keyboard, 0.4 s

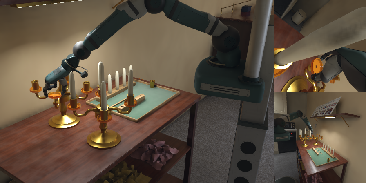R -354 534 1190, -16 95 27, -91 -3 -41, 33, tips 15 15 124, 15 80 125, 7 45 62. Base. Camera 1503, 1 40 92, 100 -2 0

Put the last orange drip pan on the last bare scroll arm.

> f10 x15
